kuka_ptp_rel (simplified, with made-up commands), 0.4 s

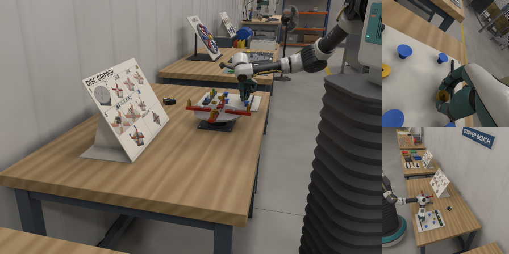R joints 0 49 75 17 -97 117, 268 -664 852, 0 0 -100, -61 -79 0, 19, tips 16 30 124, 24 64 125, 7 65 126, -10 40 64, -21 39 58. Torso joints 412. Base. Camera 680 933 1327, -8 -93 -36, -100 9 1

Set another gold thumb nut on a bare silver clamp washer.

PTP_REL {A1 -1.31, A2 2.05, A3 2.64, A4 2.38, A5 -1.55, A6 1.09}
GRIP(3.6)
SET_index({index_x 0.0, index_y -1.4, index_z -0.5})
SET_ring({ring_x 0.1, ring_y -0.1, ring_z -2.7})
SET_little({little_x 0.6, little_y 0.7, little_z -2.5})
